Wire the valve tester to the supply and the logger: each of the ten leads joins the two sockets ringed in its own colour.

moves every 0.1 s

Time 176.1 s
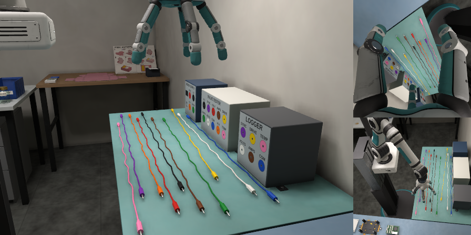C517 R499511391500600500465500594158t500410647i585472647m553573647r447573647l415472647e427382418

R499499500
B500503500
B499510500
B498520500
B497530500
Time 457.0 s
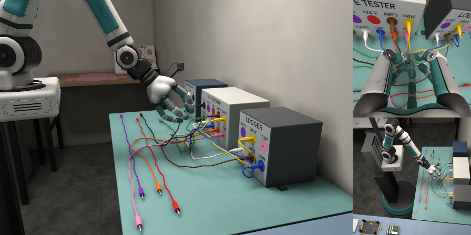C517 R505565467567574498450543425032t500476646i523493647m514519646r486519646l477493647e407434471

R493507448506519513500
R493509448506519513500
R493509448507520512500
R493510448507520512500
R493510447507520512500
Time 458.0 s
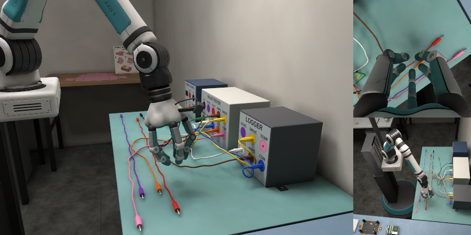C517 R497577414520597489403519488032t500476646i523493647m514519646r486519646l477493647e420443451

R494511456503515513500
R495508467501511510500
R497505480500507506500
R498502491500503503500
hold
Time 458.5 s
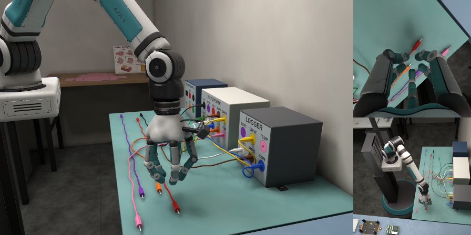C517 R495582399503600491400503506032t500476646i523493647m514519646r486519646l477493647e427451442

hold
hold
hold
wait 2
R499499501
R498499502
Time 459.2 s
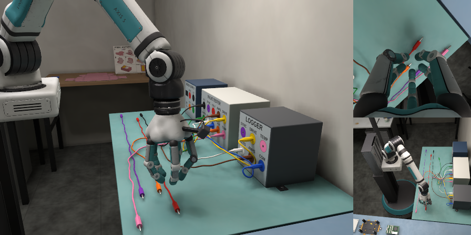C517 R495582399503599490400503506032t500476646i523493647m514519646r486519646l477493647e427451442

hold
hold
hold
R501503496500501500500
R503509491
R505518485
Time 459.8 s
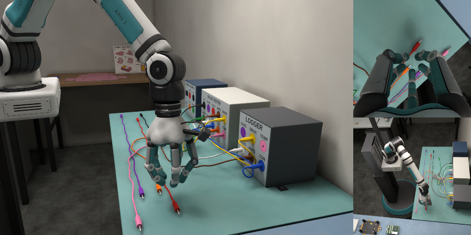C517 R495584397503599490400503507032t500476646i523493647m514519646r486519646l477493647e429453441

R506522482
R504520485
R502515490
R501511496
R500507499
